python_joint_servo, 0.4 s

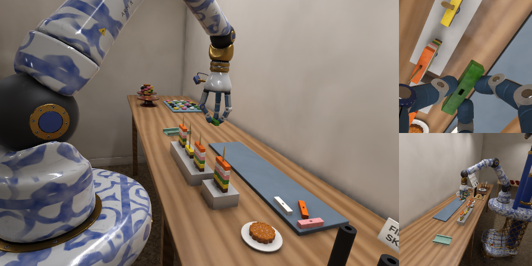R joints -33 32 4 84 -3 64 38, 476 303 192, 0 -1 -100, 100 0 0, 20, tips 0 -18 147, 16 10 146, -15 9 146. Torso joints 527. Base. Camera 167 -382 383, 34 89 -31, 94 -33 7
arm.servo_j([-0.580, 0.559, 0.078, 1.472, -0.054, 1.117, 0.670])
arm.gripper.move(0.020)
arm.move_thumb(0.000, -0.018, 0.147)
arm.move_index(0.016, 0.010, 0.146)
arm.move_middle(-0.015, 0.009, 0.146)
torso.move(0.527)
base.move(0.000, 0.000, 0.000)

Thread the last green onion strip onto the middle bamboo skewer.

arm.servo_j([-0.694, 0.565, 0.097, 1.463, -0.059, 1.122, 0.803])
arm.gripper.move(0.005)
arm.move_thumb(0.000, -0.014, 0.145)
arm.move_index(0.015, 0.006, 0.145)
arm.move_middle(-0.014, 0.006, 0.145)
